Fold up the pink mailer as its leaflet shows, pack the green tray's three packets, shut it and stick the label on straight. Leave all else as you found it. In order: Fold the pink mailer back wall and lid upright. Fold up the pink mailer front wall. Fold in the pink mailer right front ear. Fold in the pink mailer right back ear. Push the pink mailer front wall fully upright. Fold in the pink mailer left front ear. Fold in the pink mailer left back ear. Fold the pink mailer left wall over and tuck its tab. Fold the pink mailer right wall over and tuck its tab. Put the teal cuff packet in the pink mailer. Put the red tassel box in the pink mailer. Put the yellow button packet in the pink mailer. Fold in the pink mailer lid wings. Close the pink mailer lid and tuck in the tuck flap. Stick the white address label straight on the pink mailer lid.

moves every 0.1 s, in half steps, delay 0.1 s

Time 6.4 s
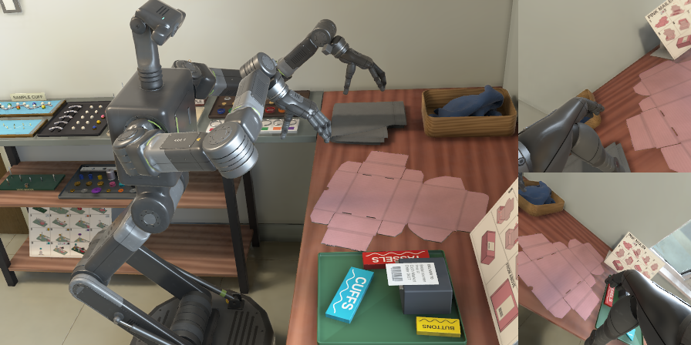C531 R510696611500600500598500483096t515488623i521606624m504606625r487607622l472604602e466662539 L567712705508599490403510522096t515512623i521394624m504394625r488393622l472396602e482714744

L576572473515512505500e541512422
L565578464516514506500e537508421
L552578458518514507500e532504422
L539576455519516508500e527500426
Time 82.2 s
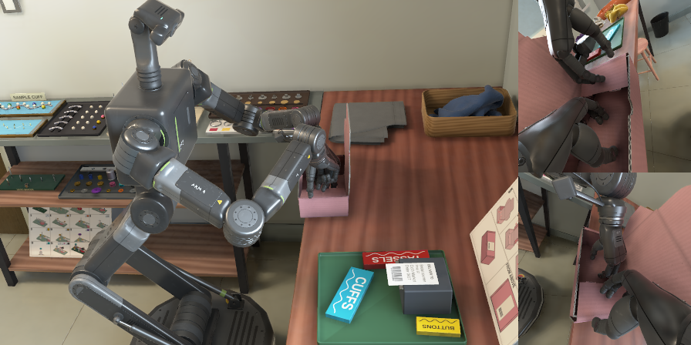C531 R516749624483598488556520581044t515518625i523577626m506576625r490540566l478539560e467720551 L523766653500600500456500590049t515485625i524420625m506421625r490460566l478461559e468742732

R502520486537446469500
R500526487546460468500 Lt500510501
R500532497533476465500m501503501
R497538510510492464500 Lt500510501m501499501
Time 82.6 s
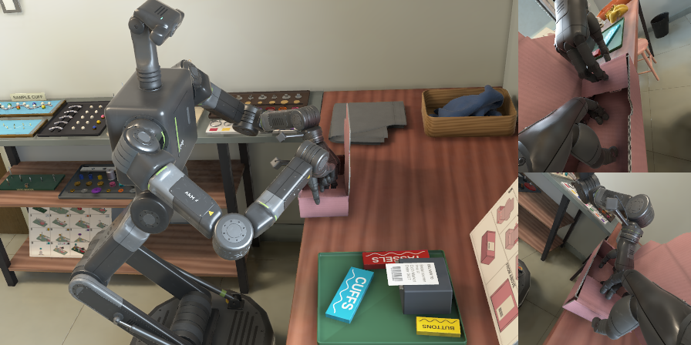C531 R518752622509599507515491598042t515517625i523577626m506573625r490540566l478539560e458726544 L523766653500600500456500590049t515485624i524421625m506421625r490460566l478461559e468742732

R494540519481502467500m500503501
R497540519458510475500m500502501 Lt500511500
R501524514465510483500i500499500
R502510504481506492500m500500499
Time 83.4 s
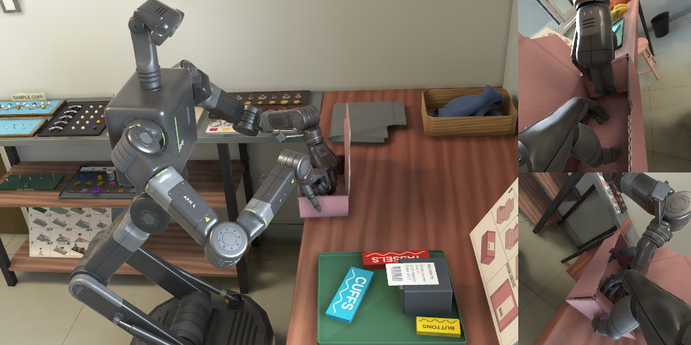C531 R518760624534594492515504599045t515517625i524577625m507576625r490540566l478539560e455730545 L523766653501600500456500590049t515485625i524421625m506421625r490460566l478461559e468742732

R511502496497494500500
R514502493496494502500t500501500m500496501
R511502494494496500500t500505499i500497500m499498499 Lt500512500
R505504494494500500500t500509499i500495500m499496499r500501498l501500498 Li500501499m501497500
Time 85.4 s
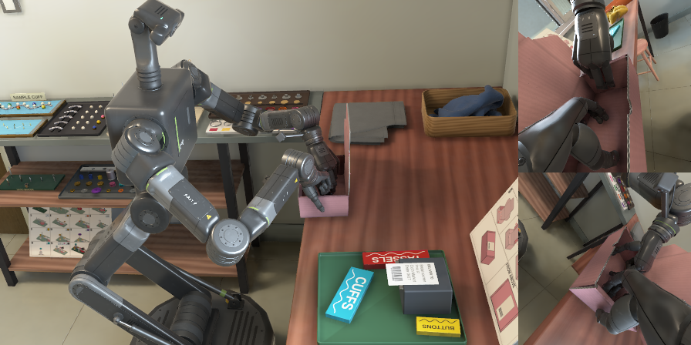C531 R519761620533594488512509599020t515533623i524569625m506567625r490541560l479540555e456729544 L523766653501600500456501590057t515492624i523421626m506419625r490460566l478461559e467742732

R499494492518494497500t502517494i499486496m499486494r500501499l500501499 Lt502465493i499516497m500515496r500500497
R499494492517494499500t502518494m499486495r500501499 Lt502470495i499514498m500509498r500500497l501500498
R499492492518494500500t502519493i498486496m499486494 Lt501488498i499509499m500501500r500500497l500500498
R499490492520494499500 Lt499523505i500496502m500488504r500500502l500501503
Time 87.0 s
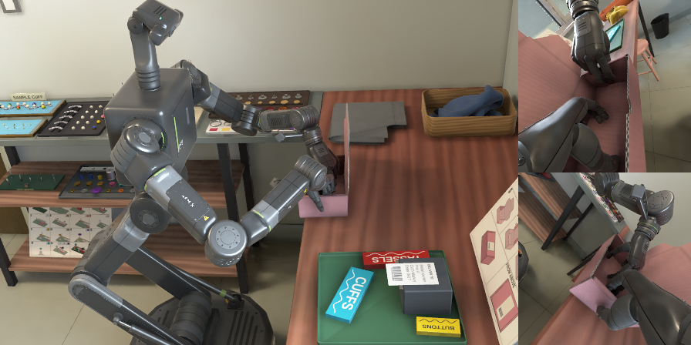C531 R519761619520598502508496600004t515538623i523558624m506557624r490543556l478542551e458727544 L523766654501600499456501590064t514498624i523419626m506418625r490460566l479461560e467742733

R505536497494502519500 Lt500497501m501501501
R502538494m500496499 Lt500495500i501497500m501502500
Rt501517494 Lt501493500i501498500m501503500
Rt501516494i500498499m500497499 Lt501491500
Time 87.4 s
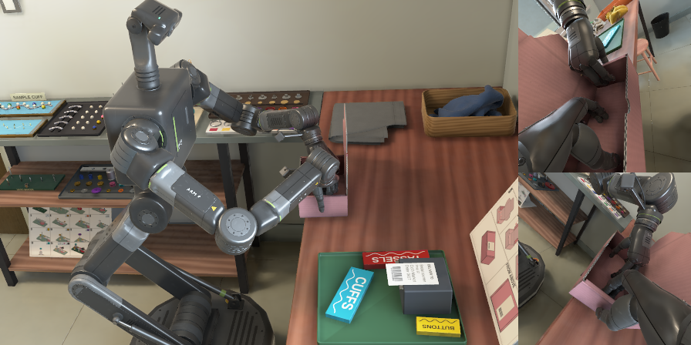C531 R519761620503600495508505600005t515535624i523556624m506555623r490543554l478542551e463724549 L523766654501600499456501590063t514496625i523418626m506417626r490460566l479461560e467742733

Lt501489500i501499500m500504500
Rt501516495 Lt501487499i501500500m500505500
R502532494 L499520502t501486499
R502526494500502506500 L502496501503498503500t501485499i501501500m500506500
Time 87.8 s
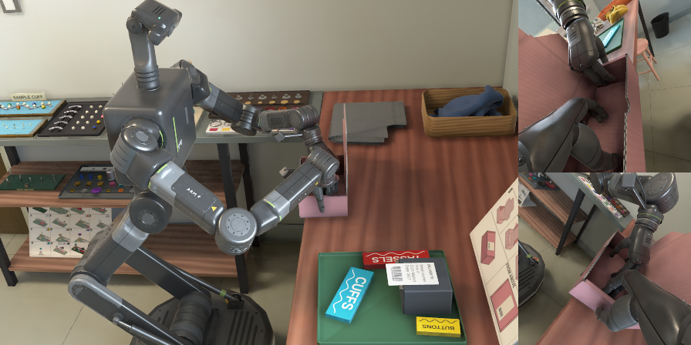C531 R519761620503600495508505600005t515535624i523556624m506555623r490543554l478542551e463725549 L523766654501600500456501590063t514496625i524418626m507417625r490460566l479461560e467742733

R502520494t501516495 L504472501503496503500t501488499i501502500
R501514496499500504500 L507450501502494501500t500498500i500502500m500504500
R498508499500500503500 L507434498500494500500t500504501i499502500m500499500
R498504499502500501500t501514495 L507436498500494500500t500505501m500498500
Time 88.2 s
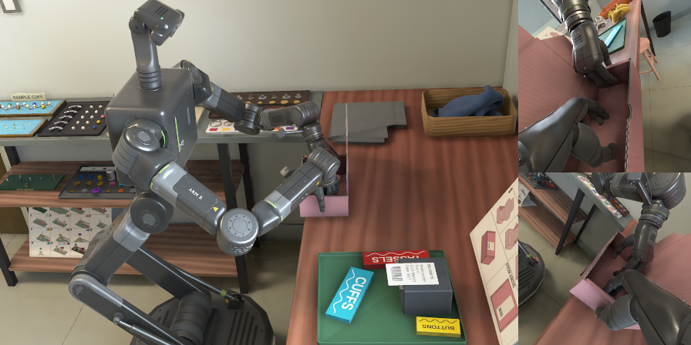C531 R520761620503600494508505600005t516536624i523557624m506556623r490543554l478542551e463724549 L524762654500600501454499589044t515480623i525419626m507423625r490460566l479461560e469740732

R495500493e497494492 L504440498497502497500m500497500
R492500485 L497454503489518491500t500502500
R488502477499502502500t500508497i499498499m500497499 L491462511485534484500
R487502475500504500500 L491466513483540483500
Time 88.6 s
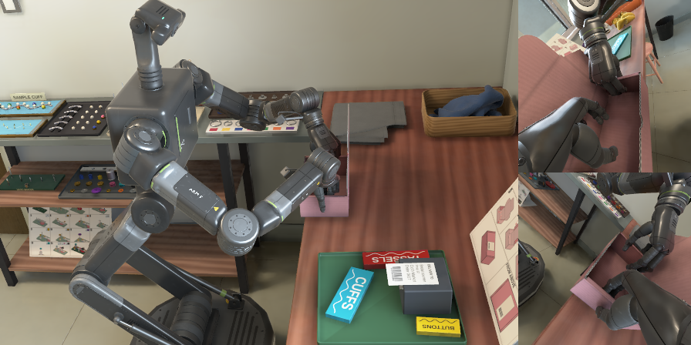C531 R520761619503600495508505600005t516537624i523558624m506556624r490543555l478542551e462723547 L525750654503600498456503590050t515485624i524420626m507421625r490460566l479461560e473737733

R487502473 L494464516482540482500
R488502474i500497499 L498466517480540483500
R489500472499502502500t500509497m499496498 L503464518480540483500
R491500474499504502500t500511497i500496499m499495498 L507462519480540483500
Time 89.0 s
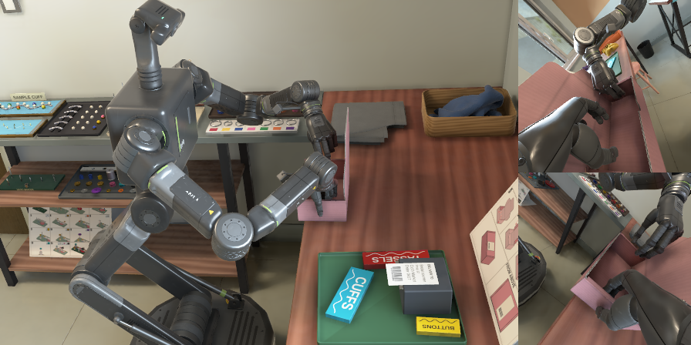C531 R518761614504600495510505599006t516537624i523558624m506556624r490543555l478542551e459724543 L524743657512598483484519597050t515486624i524420626m507420625r490460566l479461560e470735739

R489500472t500509497m500496498 L513460522482540482500
R490500475502502501500i500497499m500496499 L517460523483540483500
R488500474502504501500 L523458525482542484500
R490502475t500509497i499497499 L530460526482542484500
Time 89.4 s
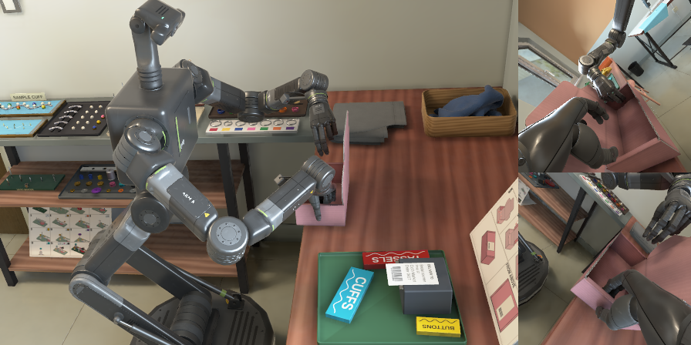C531 R516761609503600494512505599006t516537624i523558624m506556624r490543555l478542551e456724539 L527735661517592466514532594050t515486624i524420626m507420625r490460566l479461560e471733740

R488502474 L539462525480542483500
R489500472500502500500t500511497i499496499m500495498 L546462524480540483500
R489500472500504500500t500513496 L550466519481540486500
R489502472i499495498m500494497 L556470514482540487500
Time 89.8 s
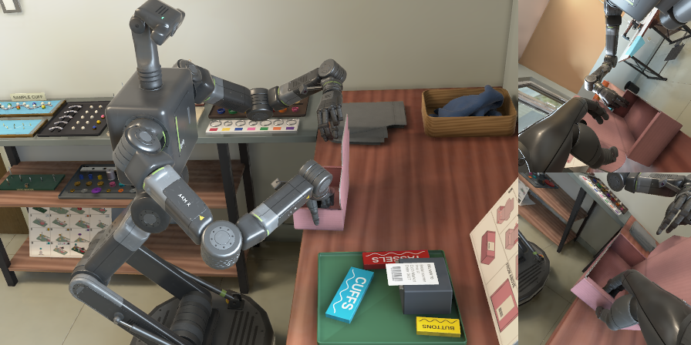C531 R514761604503600495513505599005t516537624i523558624m506556624r490543555l478542551e453723536 L535727665514585448544541580050t515486624i524420626m507420625r490460566l479461560e479729735

R491502479t500511496i500496498m499495497 L547478509485534490500
R495502488t500512496i499495498m499494497 L526488504492518493500
Rt500513495
hold
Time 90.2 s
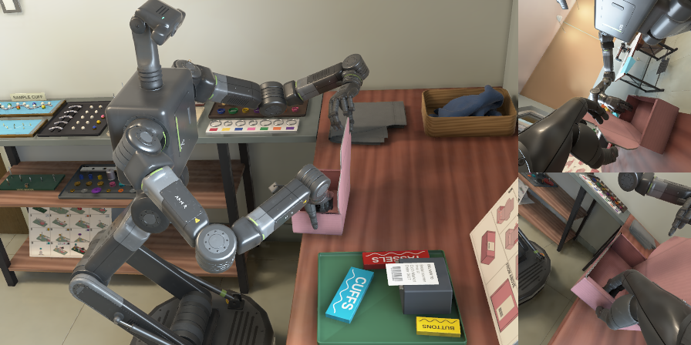C531 R513761600503600495515505599005t516537624i523558624m506556624r490543555l478542551e450723533 L543722667507578437563546563050t515486624i524420626m507420625r490460566l479461560e489720726

hold
hold
hold
L496498499
L494496498
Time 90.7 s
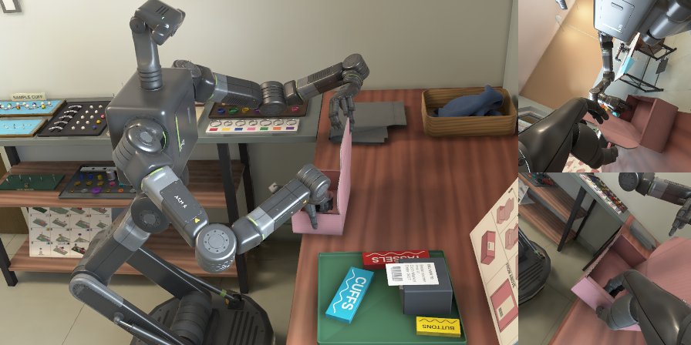C531 R513761600503600495515505599005t516537624i523558624m506556624r490543555l478542551e450723533 L544723667507578437563545563050t515486624i524420626m507420625r490460566l479461560e489720726

L491494498
L494496498
hold
hold
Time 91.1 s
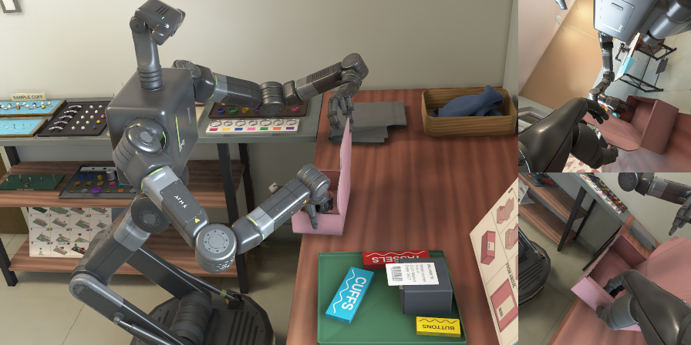C531 R513761600503600495515505599005t516537624i523558624m506556624r490543555l478542551e450723533 L543722667507578438563545563050t515486624i524420626m507420625r490460566l479461560e489721726

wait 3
Rt499512496
B502501500
B511503500
B525506500
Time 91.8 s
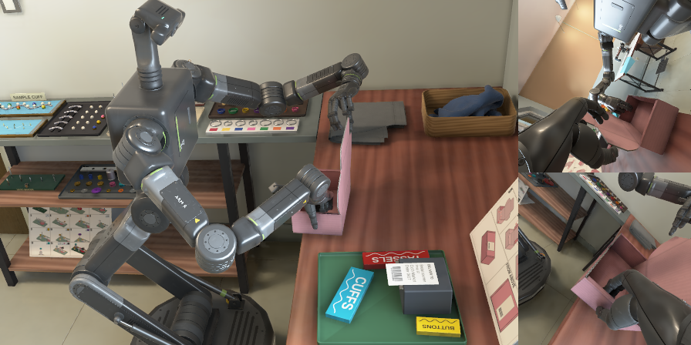C531 R513761600503600495515505599005t516537624i523558624m506556624r490543555l478542551e450723533 L543722667507578438563545563050t515486624i524420626m507420625r490460566l479461560e489721726

Rt499510497i500496499 B539510501
Rt499507497i500497499m500496498 B547512501
Rt499509497 B550513501
R502500501499502502500t500511497i500496499m500495498 B546512500
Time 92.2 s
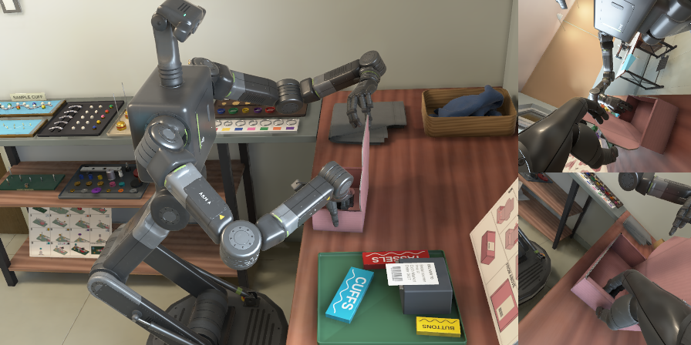C531 R531761601503600495515505599005t516536624i523558624m506556623r490543555l478542551e465723534 L561722668507578438563545563050t515486624i524420626m507420625r490460566l479461560e504721727

Rt499513496 B539510500
Ri499495498m500495498 B525507500
B510503500
hold
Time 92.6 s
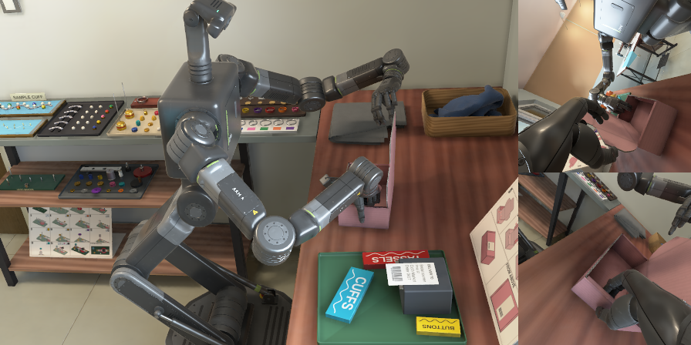C531 R546761603502600494515505599005t516537624i523557624m506556623r490543555l478542551e482723536 L576723670507578438563545563050t515486624i524420626m507420625r490460566l479461560e521721729

hold
Rt499510497i500496499
Rt499508497i500497499m499497498
hold
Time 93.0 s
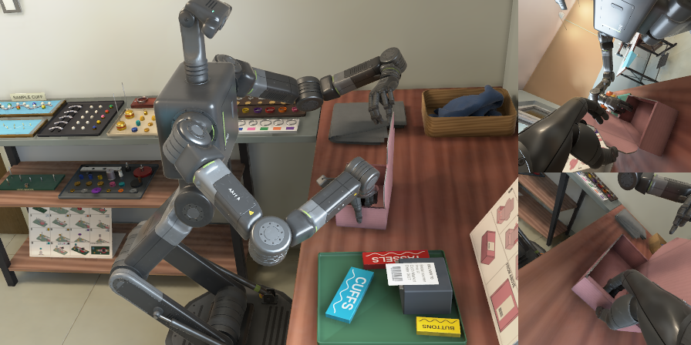C531 R545761602503600494515505599005t516537624i523558624m506556623r490543556l478542551e482723536 L575722670507578438563545563050t515486624i524420626m507420625r490460566l479461560e521721729

Rt499510497i499496499m500496499
Rt499511496m500495498
Rt499513496i499495498
Rm500494498
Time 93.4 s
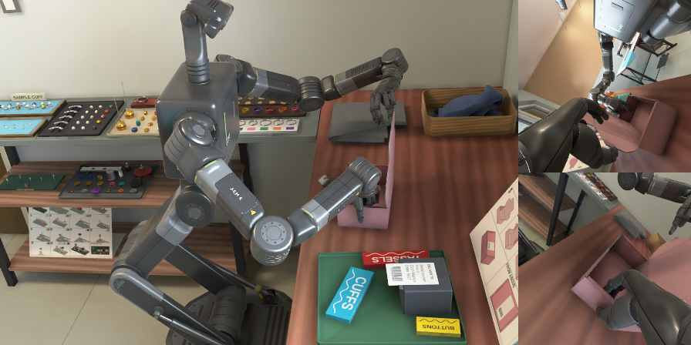C531 R546761603503600494515505599005t516537624i523558624m506556624r490543556l478542551e483723536 L575722670507578438563545563050t515486624i524420626m507420625r490460566l479461560e521721729

Rt499508498i500497499m500497499
R498498499t499509497m500496498
Rt499511497i500496499
Rt500512495i499495498m499495497
Rt499509497i499496498m499496498
Rt499508498i499497499
Ri500497499m500496499
hold
Rt499508497
hold
hold
hold
hold
hold
hold
hold
hold
hold
hold
hold
hold
hold
hold
hold
hold
hold
hold
hold
hold
hold
hold
hold
hold
Rt500507498m500495498
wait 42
R498492499506512502500t500507498
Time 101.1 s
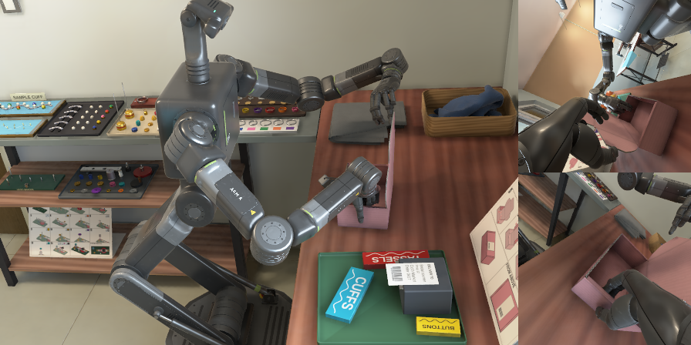C531 R546761602503600494515505599006t516536624i523558624m506556624r490543556l478542551e483723536 L575722670507578438563545563050t515486624i524420626m507420625r490460566l479461560e521721729

R497486497512520505500t500503499i500499500m500498499
R497484497510518503500t500499500i500501500m500501500
R497486500i500502500m500501500
R499482502t500499500i500502500m500501500
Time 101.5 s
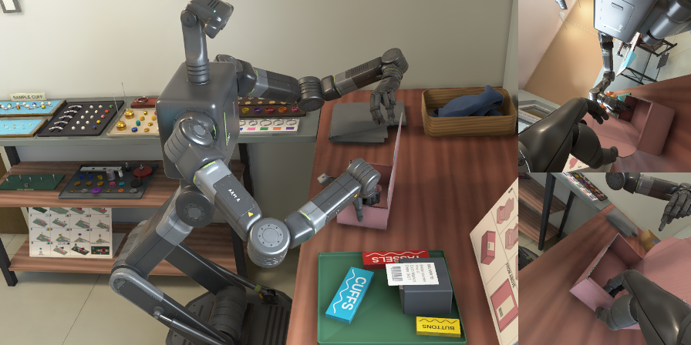C531 R545760602500600499524501597007t516535624i523558624m507556624r490543556l478542551e480723534 L575722670507578438563545563050t515486624i524420626m507420625r490460566l479461560e521721729

R500472503t500498500i500503500m500502500
R499450502t500495500i500505501m500505500
R497430500501500498500t500489500i500511501m500511500r500499502l500499501
R495424490505506494500t499485500i500516501m500516501r500498506l501498505
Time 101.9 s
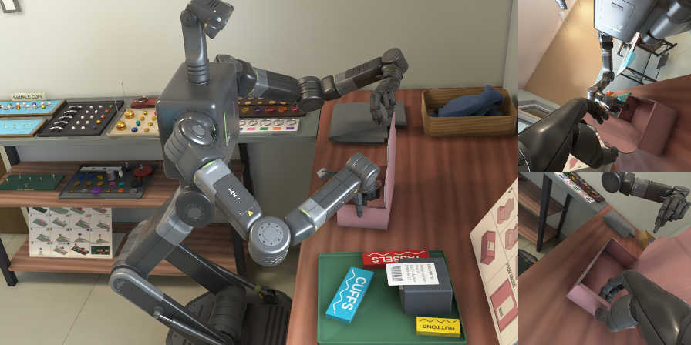C531 R545756603500600500526501597012t516533624i523561624m507559624r490543556l478542551e482722534 L575722670507578438563545563050t515486624i524420626m507420625r490460566l479461560e521721729

R493440478510512488500t499483500i500519500m500518501r500498504l501499504
R487476457517526477500t500482500i500519500m500518501r500498506l501499506
R483510440523538470500t500484500i500516500m500516500r500499505
R478530428526546467500i500508500l501499504
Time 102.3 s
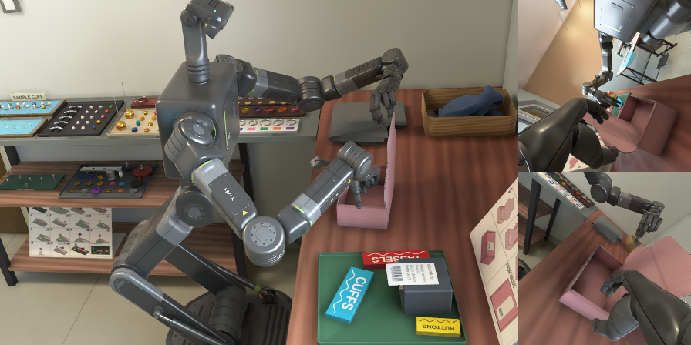C531 R545742600506600504531494595048t515516625i523581625m507578625r490541561l478540555e476719528 L575722670507578437563545563050t515486624i524420626m507420625r490460566l479461560e521721729

R477532425526550467500i500502500l500500502
R476532424523554473500r500500501l500500501
R477530425521556479500
R479526426519556484500
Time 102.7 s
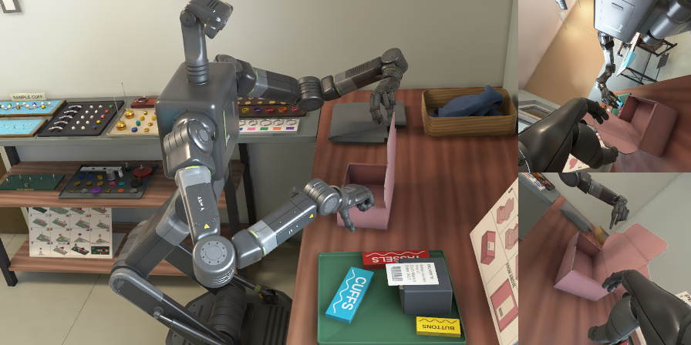C531 R542748586532594515556469577073t515503625i523592626m507591625r490540565l479539559e447719517 L575722669507578438563545563050t515486624i524420626m507420625r490460566l479461560e521721729

R479524429516556490500
R480524428515558497500
R479524424513562503500
R480520419512564510500
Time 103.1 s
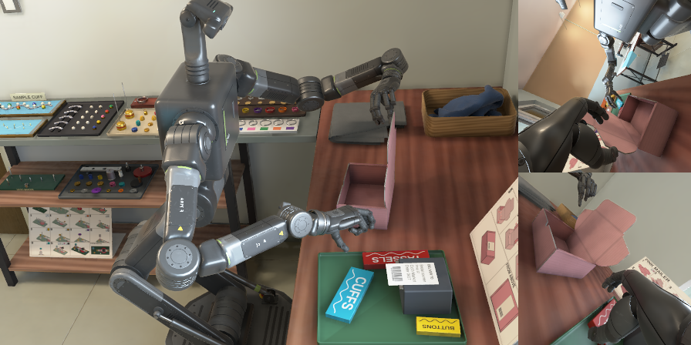C531 R538754569546588510579454541074t515502625i523591626m507591625r490540566l479539560e428720517 L575722669507578438563545563050t515486624i524420626m507420625r490460566l479461560e521721729

R481518418511564518500
R483514419512560526500
R484514420511558533500
R486510424510556538500
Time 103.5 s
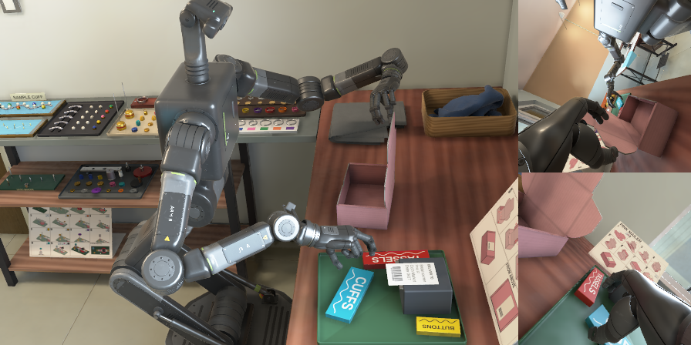C531 R533758552538592500592462500074t515502625i523591626m507591625r490540566l479539560e419732526 L575722669507578438563545563050t515486624i524420626m507420625r490460566l479461560e521721729

R486508427510552540500e548502494
R488506431510546540500e554492486
R488504440510540538500e556490484
R491502461506528526500
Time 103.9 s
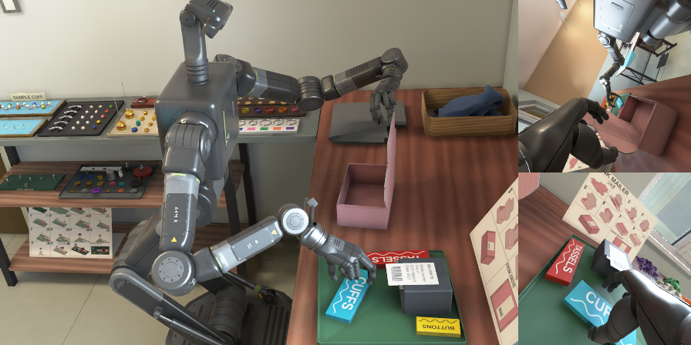C531 R530760539516599497593484468074t515502625i523591626m507591625r490540566l479539560e427732525 L575722669507578438563545563050t515486624i524420626m507420625r490460566l479461560e521720729

hold
hold
hold
R499496502
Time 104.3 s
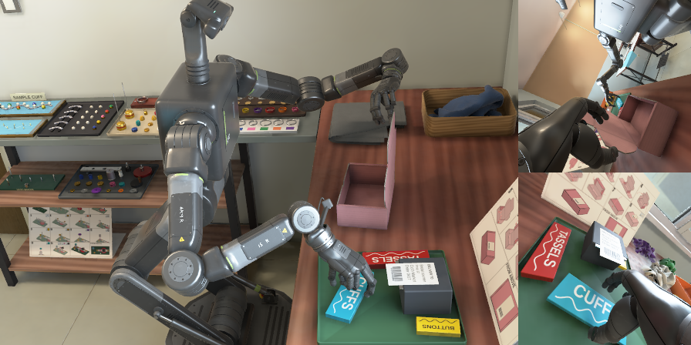C531 R528760532501600500588499453074t515502625i523591626m507591625r490540566l479539560e432732524 L575722669507578438563545563050t515486624i524420626m507420625r490460566l479461560e522721729

hold
hold
R497496500
R494494500
hold
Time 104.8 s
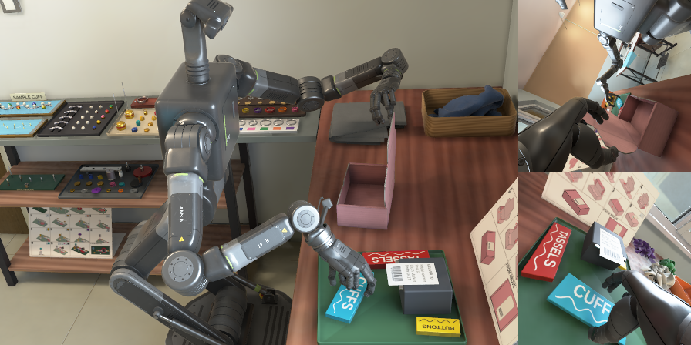C531 R528760532501600500588499453074t515502625i523591626m507591625r490540566l479539560e432732524 L575722669507578438563545563050t515486624i524420626m507420625r490460566l479461560e522721729

hold
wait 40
R502510504
R503522505
R503528505
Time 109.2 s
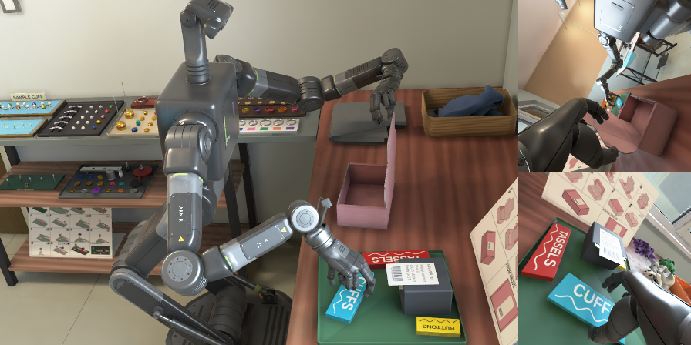C531 R528760532501600500588499453074t515502625i523591626m507591625r490540566l479539560e432732524 L575722669507578438563545563050t515486624i524420626m507420625r490460566l479461560e522721729

R500526503
R499516502
hold
hold
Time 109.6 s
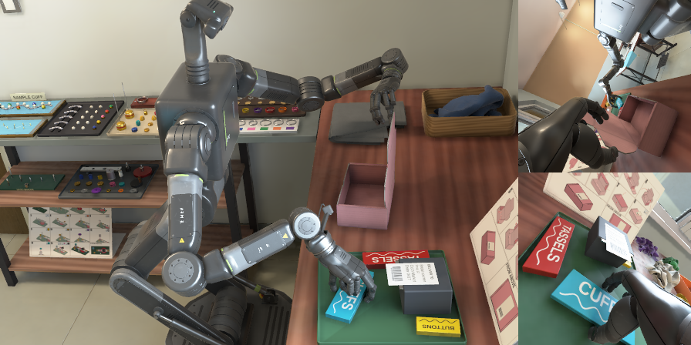C531 R528766533501600500588499453074t515502625i523591626m507591625r490540566l479539560e431734526 L575722669507578438563545563050t515486624i524420626m507420625r490460566l479461560e522721729

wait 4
Rt500504500i500496500m500495500
hold
Rt500504500i500496500m500495500
Rt500504500i500496500m500495500
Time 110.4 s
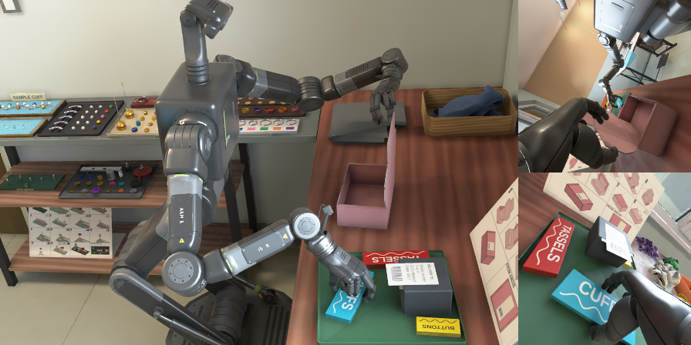C531 R528766533501600500588499453068t515505625i523588626m507587625r490540566l479539560e431734526 L575722669507578438563545563050t515486624i524420626m507420625r490460566l479461560e522721729

Rt500504500i500496500m500495500
Rt500504500i500496500m500495500
Rt500504500i500496500m500495500
Rt500499500i500495500m499500500
Rt500499500i500495500m500501500
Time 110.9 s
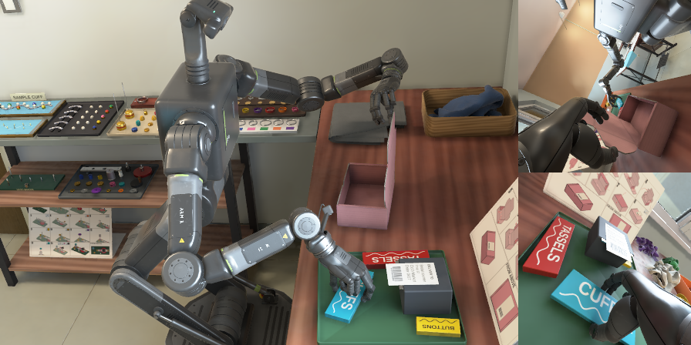C531 R528766533501600500588499453060t515507624i523582626m507582626r490540566l479539560e431734525 L575722669507578438563545563050t515486624i524420626m507420625r490460566l479461560e522721729

Rt500503500i500500499m500498500
Rt501510500i500499500m500496499r500500498l500500498
Rt501512500m500495499r500500497l501500497
Rt500510500i500497500
Ri500496499m500495499r500500497l501501497
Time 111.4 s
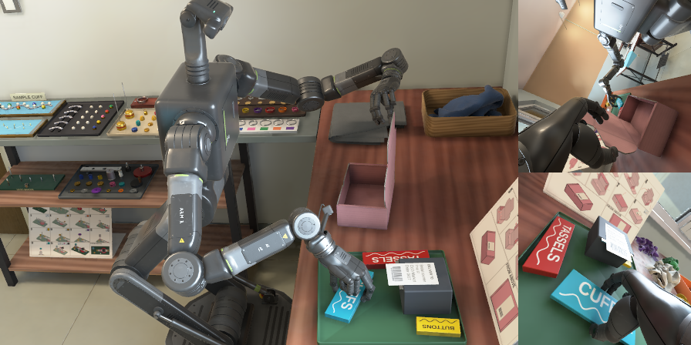C531 R528766533501600500588499453059t515508624i524582625m506581625r490540565l478539558e431734526 L575722669507578438563545563050t515486624i524420626m507420625r490460566l479461560e522721729

Rr500500497
Rl500500498
Rr500500497l500500498
hold
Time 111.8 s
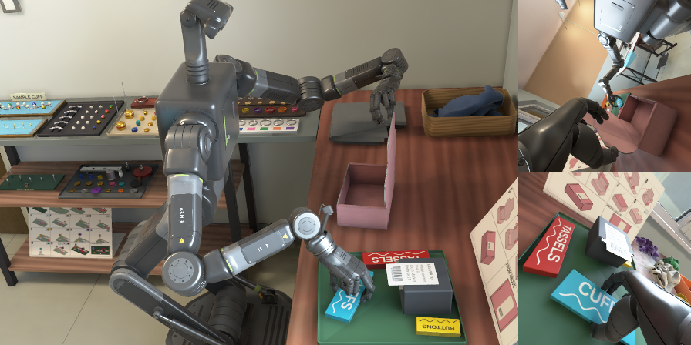C531 R528766533501600500588499453058t515508625i524581625m506581625r490540560l479540555e431734525 L575722669507578438563545563050t515486624i524420626m507420625r490460566l479461560e522721729

Rr500501497l500501498
hold
hold
Rt501510499r499501499l500501499
hold
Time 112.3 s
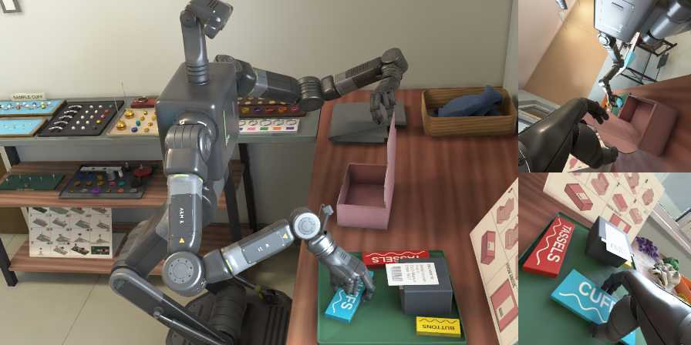C531 R528766533501600500588499453058t515508625i524581625m506581625r491541557l479541552e431734525 L575722669507578438563545563050t515486624i524420626m507420625r490460566l479461560e522721729

hold
Rr500502499
hold
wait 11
R501478508503496497500
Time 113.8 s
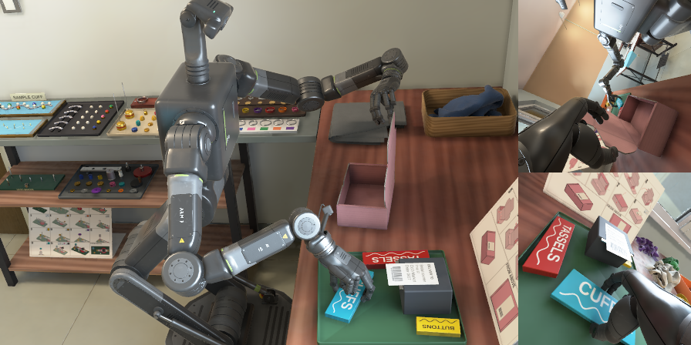C531 R528766533501600500588499453057t515509624i524581625m506581625r490543556l478542551e431734525 L575722669507578438563545563050t515486624i524420626m507420625r490460566l479461560e522721729

R505458522505492491500
R513452556512484484500
R518460587520476477500
R520458602520474477500
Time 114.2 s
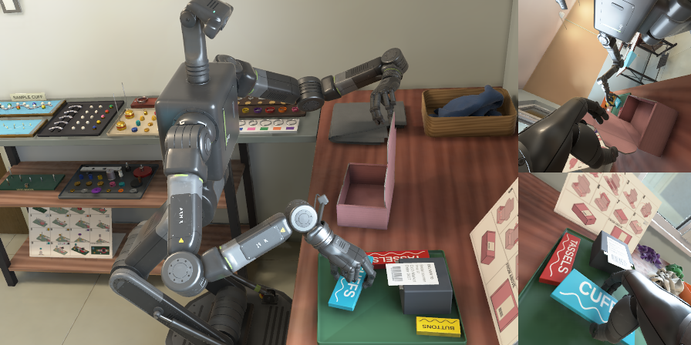C531 R531759540508600506592495460057t515509624i524581625m506581625r490543556l478542551e431734525 L575722669507578438563545563050t515486624i524420626m507420625r490460566l479461560e522721729

R519450601516478482500
R518444602513482485500
R516444601510484488500
R513442601509486489500
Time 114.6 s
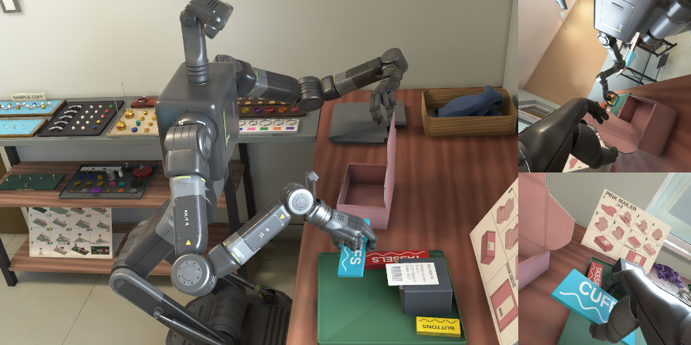C531 R535749561519596518595486473057t516509624i524581625m506581625r490543556l478542551e436738529 L575722669507578438563545563050t515486624i524420626m507420625r490460566l479461560e522721729

R515440600507488492500
R515440600505490494500
R515442602504492495500
R516446604503492497500
